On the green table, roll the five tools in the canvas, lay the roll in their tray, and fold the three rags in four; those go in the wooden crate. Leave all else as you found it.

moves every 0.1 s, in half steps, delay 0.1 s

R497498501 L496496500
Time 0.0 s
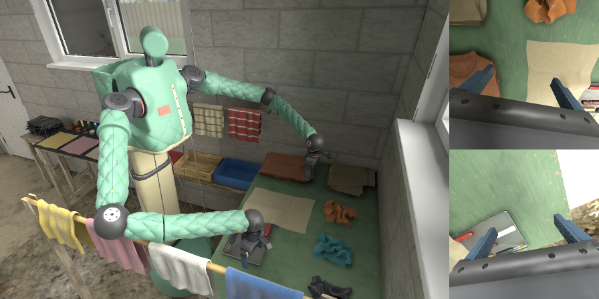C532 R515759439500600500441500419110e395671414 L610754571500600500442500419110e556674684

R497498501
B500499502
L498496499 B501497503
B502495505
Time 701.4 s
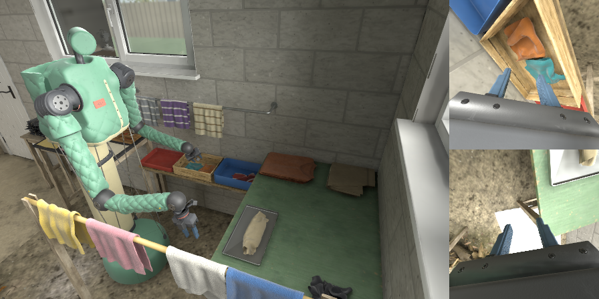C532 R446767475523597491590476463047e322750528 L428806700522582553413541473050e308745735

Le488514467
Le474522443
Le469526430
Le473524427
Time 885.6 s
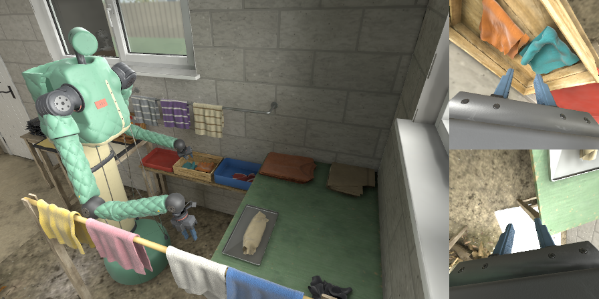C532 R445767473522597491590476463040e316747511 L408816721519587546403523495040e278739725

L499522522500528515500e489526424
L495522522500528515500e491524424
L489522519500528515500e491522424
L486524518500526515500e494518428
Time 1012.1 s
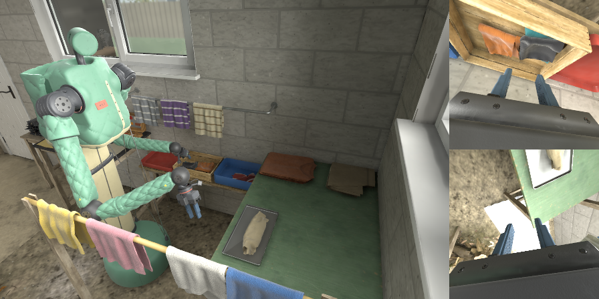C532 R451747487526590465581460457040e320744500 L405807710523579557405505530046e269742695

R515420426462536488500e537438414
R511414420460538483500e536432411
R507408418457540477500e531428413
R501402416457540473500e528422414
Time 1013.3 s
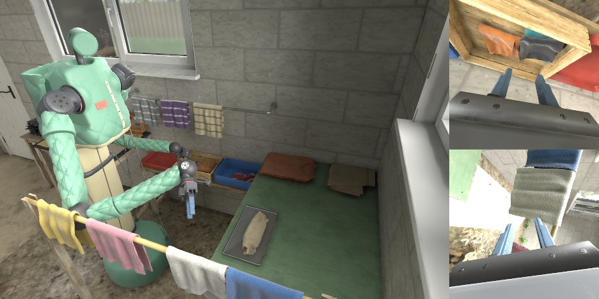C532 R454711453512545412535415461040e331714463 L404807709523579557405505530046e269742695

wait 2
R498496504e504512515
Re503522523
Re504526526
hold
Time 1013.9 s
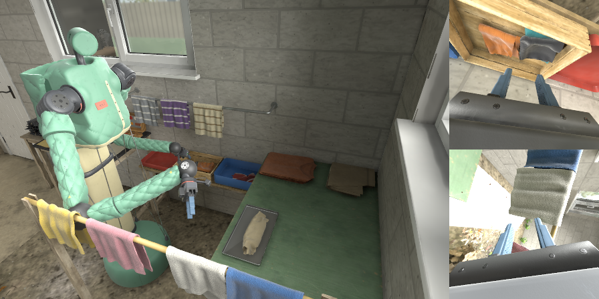C532 R454711453512546412535415461040e331716465 L404807709523579557405505530046e269742695

hold
hold
hold
hold
Re505520524
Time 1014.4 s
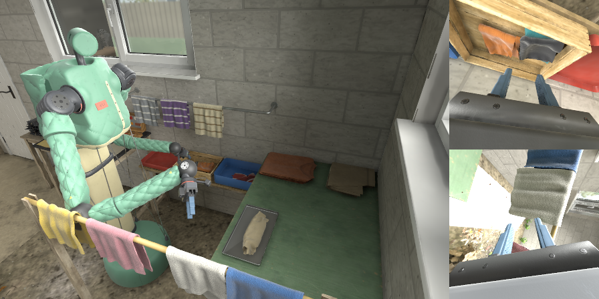C532 R454711453512545412535415461040e331718467 L404807709523579557405505530046e269743695

Re505540548
Re506550561
Re506550566
Re509550571
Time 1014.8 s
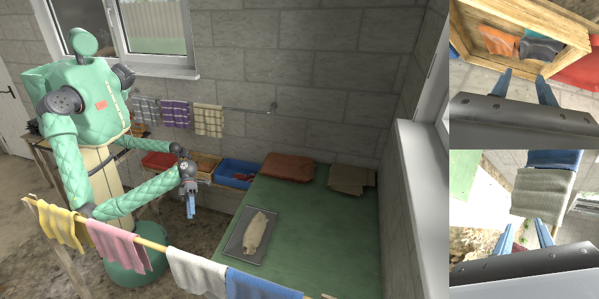C532 R454711453512546412535415461040e331724474 L404807710523579557405505530046e269742695

Re510546574
Re513544575
Re514542578
Re516538579
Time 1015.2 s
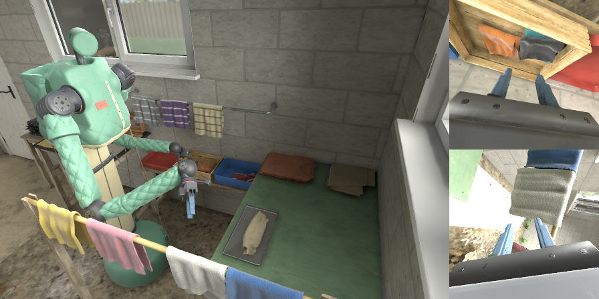C532 R454711453512546412535415461040e332734489 L404807710523579557405505530046e269742695

Re518532580
Re519530582
Re522526586
Re524522586
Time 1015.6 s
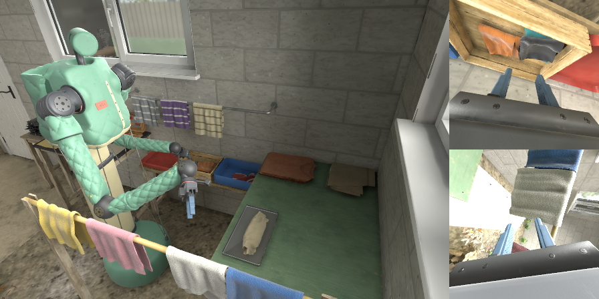C532 R454711453512546412535415461040e335742506 L404807710523579557405505530046e269743695

Re521514568
hold
hold
hold
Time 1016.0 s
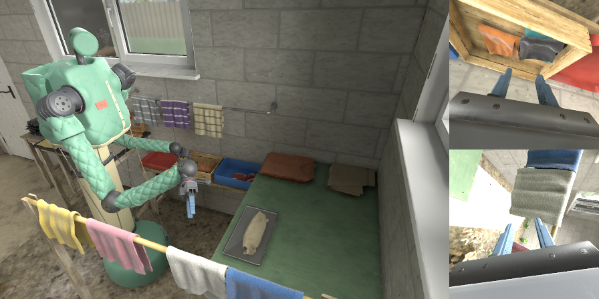C532 R454711454512545412535415461040e338746519 L405808710523579557405505530046e269742695

R495490482503504493540
R491482466506508485540
R490478458508510482540
R490478458508512482540
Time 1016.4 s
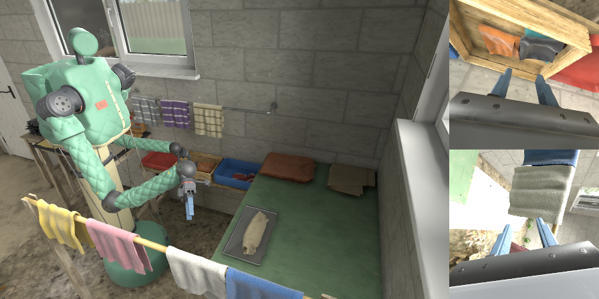C532 R453709449512547413528414457057e339745519 L405807710523579557405505530046e269742695

R491480459508512482532
R491480459508510482500
R490480458508510482500
R491480461507510483500
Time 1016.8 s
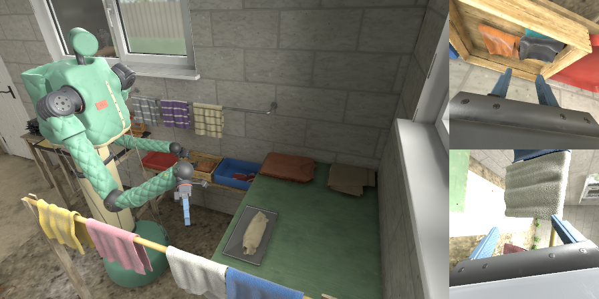C532 R452705440512551415513414451100e342743518 L405808710523579557405505530046e269742695

R491480461507512483500
R490478458507512483500
R490478458508510482500
R491478461508510482500
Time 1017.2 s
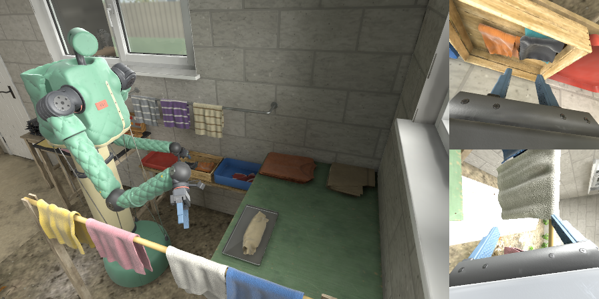C532 R450702432511554416498416446100e346741518 L405807710523579557405505530046e269742695

R491478461508512482500
R491480461507512483500
R491480459507510483500
R492480464507508483500
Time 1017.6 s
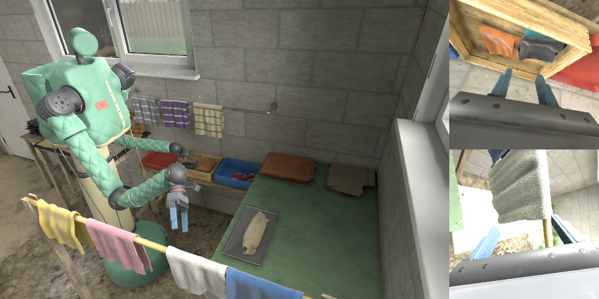C532 R448698423512557419483421442100e350739516 L405807710523579557405505530046e269742695

R492486477505506489500
hold
hold
hold
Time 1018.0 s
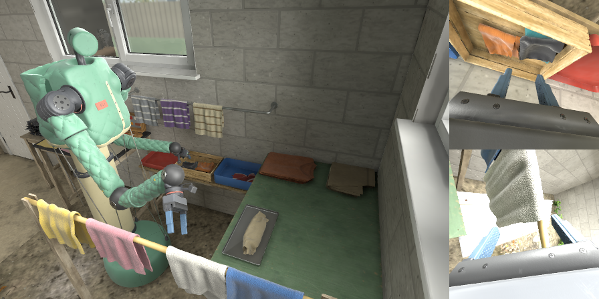C532 R448696419513559420476424440100e353737515 L404807710523579557405505530046e269742695

hold
R496498489
R494500478
R493500471
R494500473
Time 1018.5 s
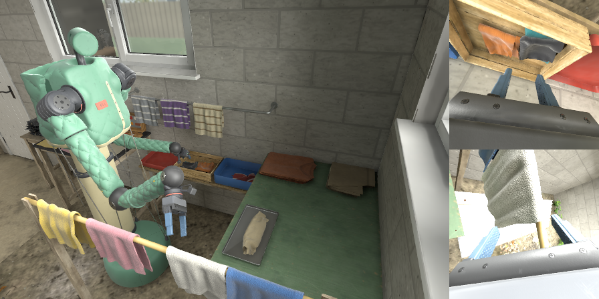C532 R447697415513559420476424440100e352736514 L404807710523579557405505530046e269742695

R494502473
R495504476
R497504481
R499504482
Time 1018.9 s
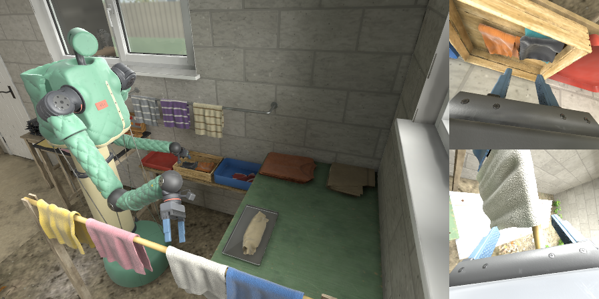C532 R447698410512559420476423440100e352736511 L404807710523579557405505530046e269742695

R499504482
R498506484
R500508485
R500508485
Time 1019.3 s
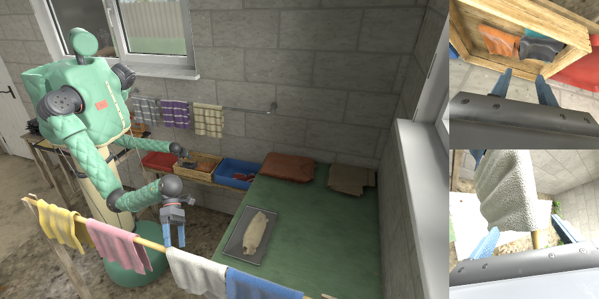C532 R447700406513559420476424440100e351735509 L404807710523579557405505530046e269742695

R500508485
R501512487
R503514488
R502512490
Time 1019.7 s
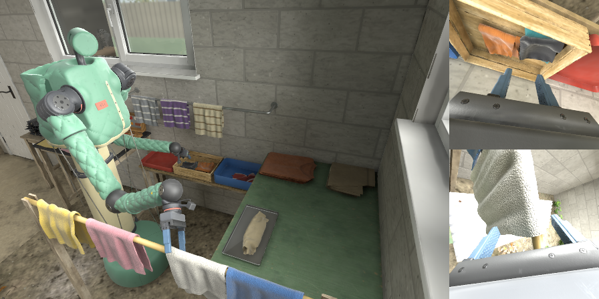C532 R447703403513559420476423440100e351735508 L404807710523579557405505530046e269742695

hold
R500500500
hold
hold
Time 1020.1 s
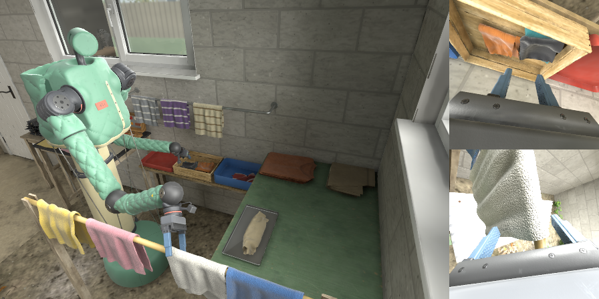C532 R448705402513559420476423440100e351735508 L404807710523579557405505530046e269742695

hold
hold
R498496504
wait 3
R499496502500500500497
hold
hold
R497496503500500500497
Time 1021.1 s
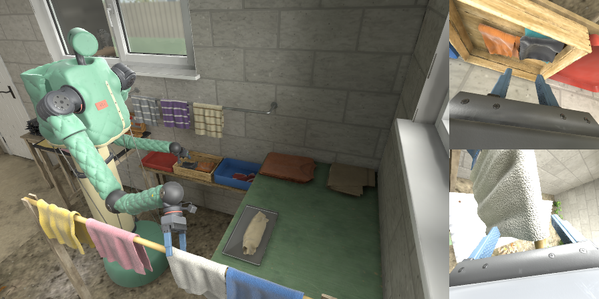C532 R448705402513559420476424440097e351735508 L404807710523579557405505530046e269742695

hold
R498496504500500500497
R499496502
R499496502500500500497
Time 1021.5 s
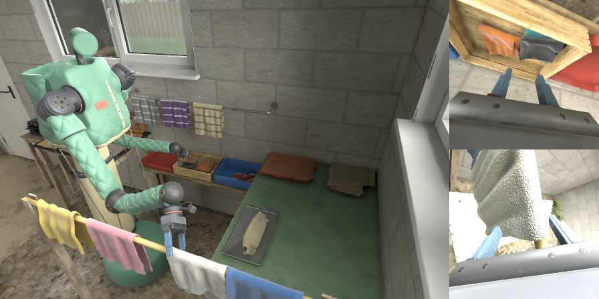C532 R448705402512559420476424440091e351735508 L404807710523579557405505530046e269742695

hold
R497496503500500500497
hold
R499496502498500499497
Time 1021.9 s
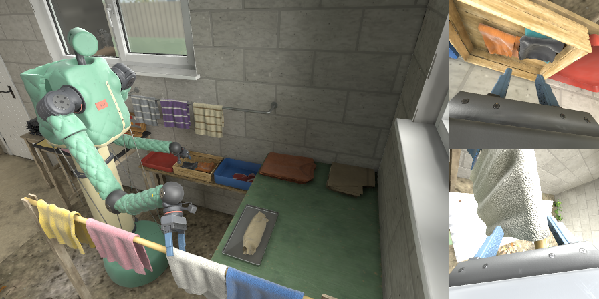C532 R448705402512559420476424440085e351735508 L404807710523579557405505530046e269742695

R499496502
R499496502500500500497
hold
R498496504500500500497
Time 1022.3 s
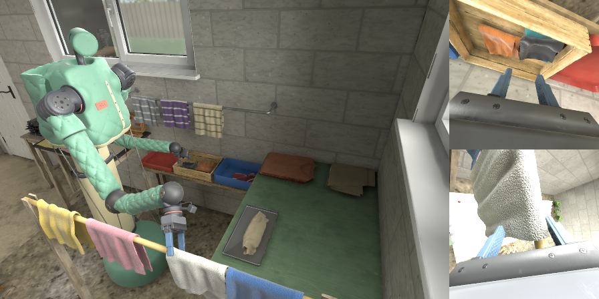C532 R448704402512559420476423440079e351735508 L404807710523579557405505530046e269742695

hold
R498496504500500500497
hold
R498498504500500500497
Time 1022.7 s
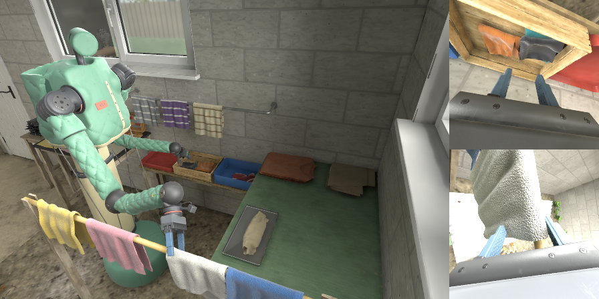C532 R448704402512559420476423440074e351735507 L404807709523579557405505530046e269742695

hold
R498498506500500500497
hold
R499500506
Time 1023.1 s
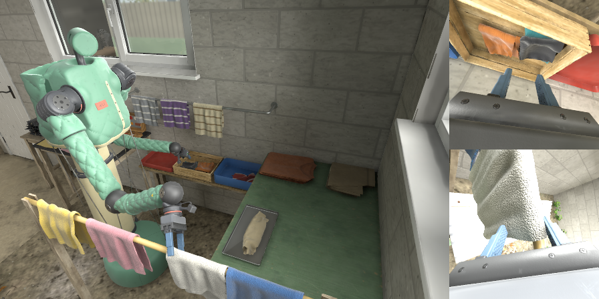C532 R448704401512558420476423441070e351735507 L404807709523579557405505530046e269742695

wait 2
R494500508502500501503
R487500510
R484500513
R482498512
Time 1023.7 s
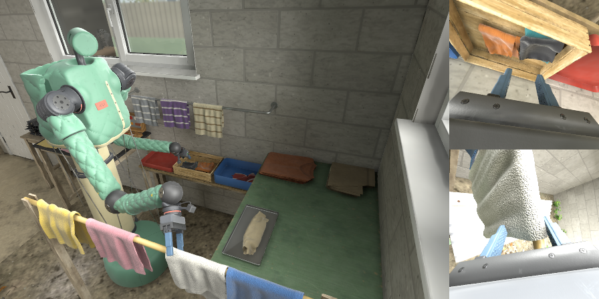C532 R447704402512559420477423440073e350735508 L404807709523579557405505530046e269742695

R482496512
R483496510
R484498511
R484498511
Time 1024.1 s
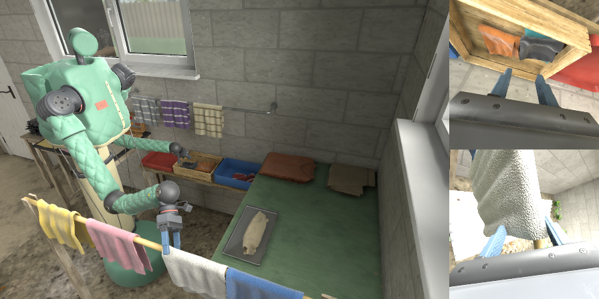C532 R443704404512559420477423440073e347737509 L404807710523579557405505530046e269742695

R483498510
R483498510
R483496510
R484496511
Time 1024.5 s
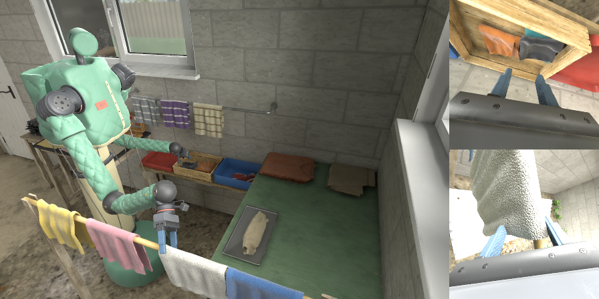C532 R440705405512559420477423440073e346738510 L404807710523579557405505530046e269742695

R484496511
R484496511
R483498510
R483498510
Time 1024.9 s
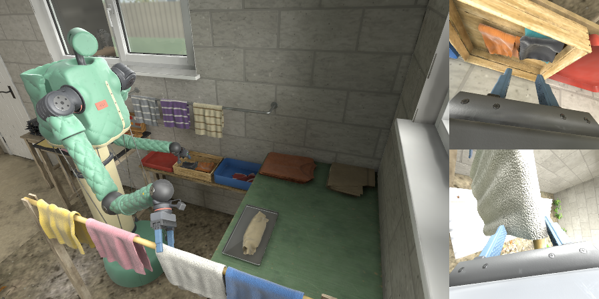C532 R437704406512559420477423440073e344740510 L404807710523579557405505530046e269742695

R483498510
R483496510
R483496510
R484496511
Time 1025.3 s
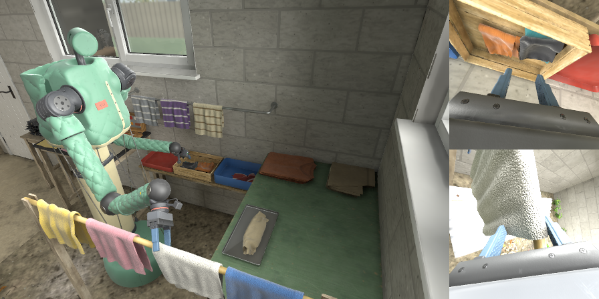C532 R434704407512559420477423440073e341741511 L404807709523579557405505530046e269742695

R488498508
hold
hold
hold
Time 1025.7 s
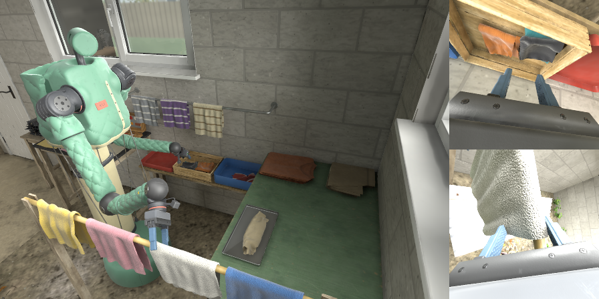C532 R432704408512559420477423440073e340742512 L404807710523579557405505530046e269742695

R498496504500500500527
R499496502
R498494499
R498492499
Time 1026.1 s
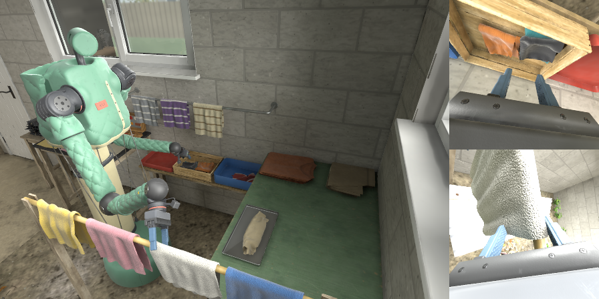C532 R432705408512559420477423440092e340742512 L404807710523579557405505530046e269743695

R496490500
R496488505
R497486507
R497484512
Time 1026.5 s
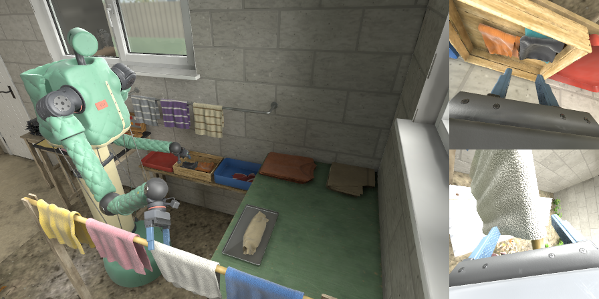C532 R432704408512559420477423440100e340742512 L404807710523579557405505530046e269742695

R496484515
R494482519
R492482523
R493480525
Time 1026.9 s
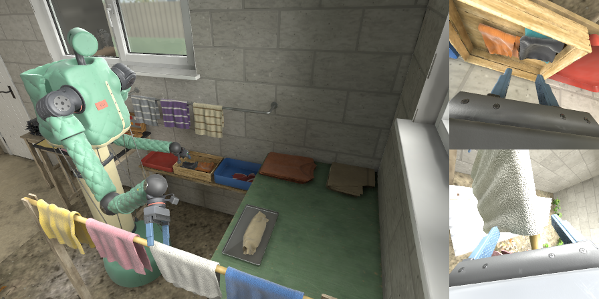C532 R431701410512559420477423440100e340742512 L404807710523579557405505530046e269742695

R495478526
R495478526
R495478526
R496480529
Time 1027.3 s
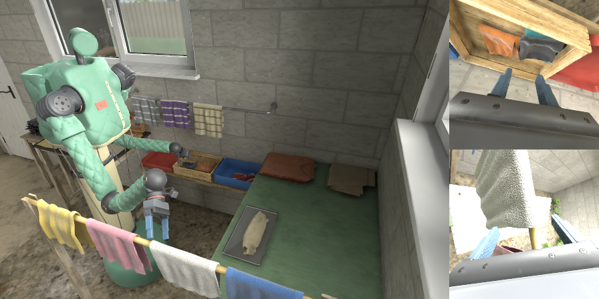C532 R430697415512559420477423440100e341742514 L404807710523579557405505530046e269742695

R498480530
R499480532
R503478534
R504478537
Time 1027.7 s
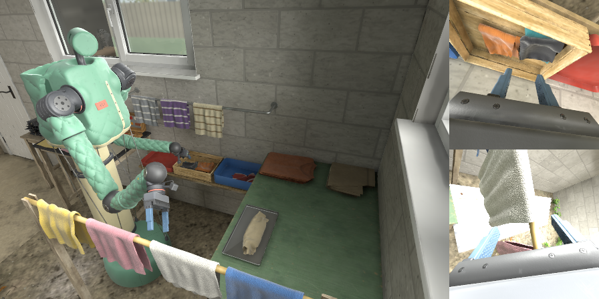C532 R430694421512559420477423440100e342743516 L404807710523579557405505530046e269742695

R503478538
R503478538
R503480538
R502486527
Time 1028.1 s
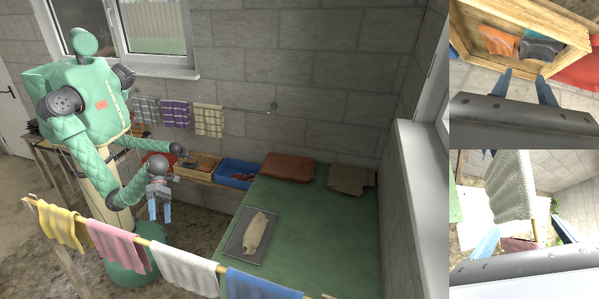C532 R432689430512559420477423440100e345742520 L405807710523579557405505530046e269742695

R500492511
hold
hold
hold
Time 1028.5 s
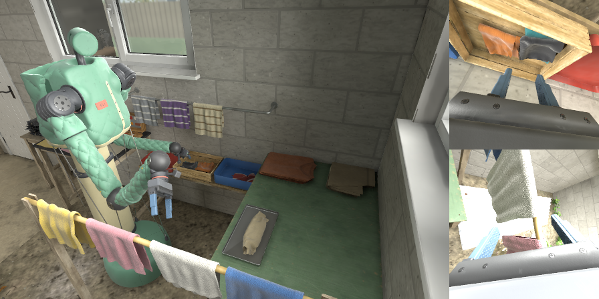C532 R432688432512559420477423440100e346742520 L405807710523579557405505530046e269742695

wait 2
R496496500
hold
R497498501
hold
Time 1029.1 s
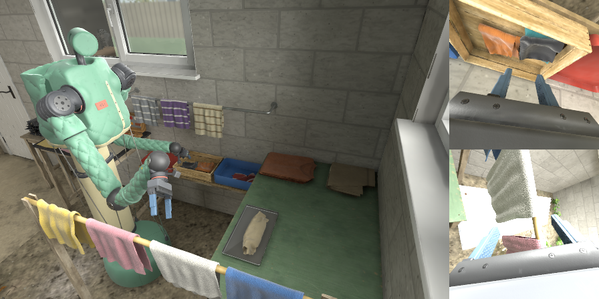C532 R432688432512559420477423440100e346742520 L404807710523579557405505530046e269742695

hold
R505498518497488503460 L519496491498502499500
R515500535494478508500 L543494481
R520504545492472509500 L557492474498504499500
R521504546492472509500 L556492476498504499500
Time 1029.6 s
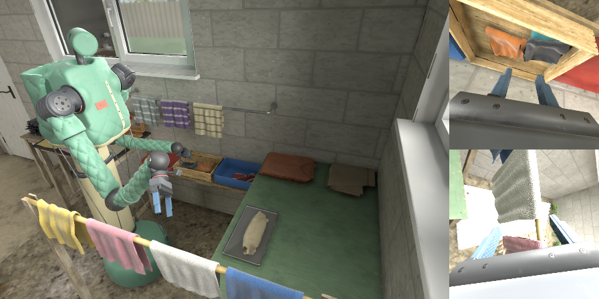C532 R434689436518557420486421440083e343744520 L410807707524579556405506531046e272744695

R520504545493472510500 L556494476497504497500
R520504545493470512500 L556494476497504497500
R520504545492470509500 L559492475e556526485
R520506545492472509500 L559492475498504499500e559524484
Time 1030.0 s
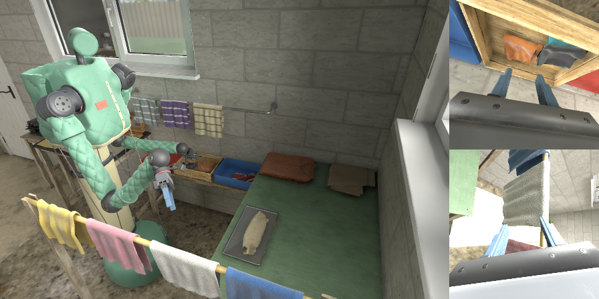C532 R439690447532554422506417445060e335747520 L424806701526580554406508534046e285750693

R520508545493472510500 L559494475496504498500e558522486
R520506545493472510500 L560494476496504498500e559520489
R519508547493472510500 L560496476496504498500
R521508548493472510500 L561496474
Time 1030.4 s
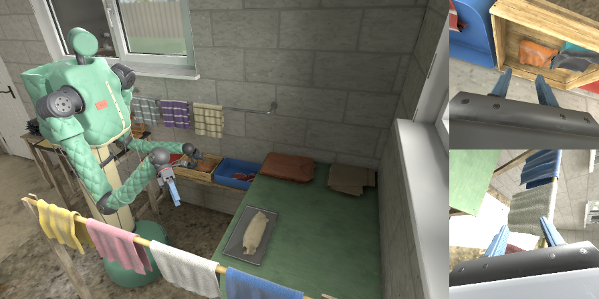C532 R444693456543553427523415452060e330748518 L436805696528581552407509536046e297754691

R521510548493472506500 L563496475496504498500
R521510548496474500500 L565496476494504498500
R521510548499474497500 L564496477492506499500
R521510548499476497500 L564498477492506499500e567514485
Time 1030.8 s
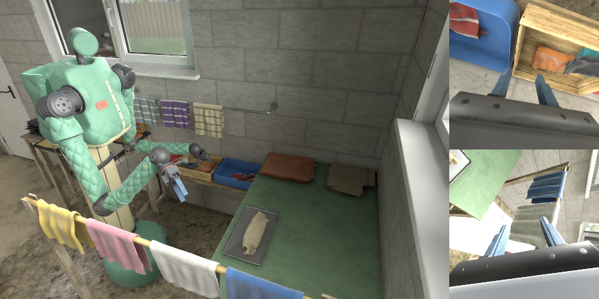C532 R449695466555552434533414460060e325749517 L450805691530582548408511539046e309757689

R520510550499476497500 L568498479492504499500e571512482
R520512550499476497500 L569498482492504499500e572510485
R520514550499474497500 L573496483492504499500e576506489
R520516550499476497500 L572496485494504499500e575506489
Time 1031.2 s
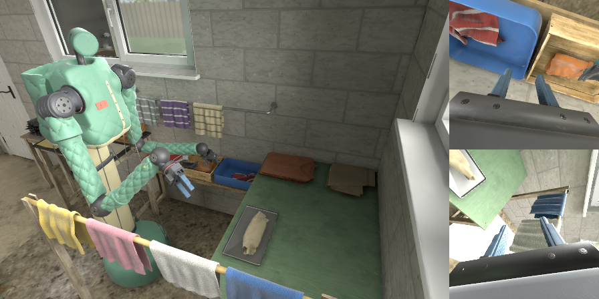C532 R453698475565550443537414466060e322750517 L463805687532584543410513541046e319759687

R522514551499476497500 L574496484494504499500
R522516551499476497500e487504499 L574498484492504499500
R520516550499474497500e486502498 L576496485492504499500
R519518552497474497500 L578496486492504499500
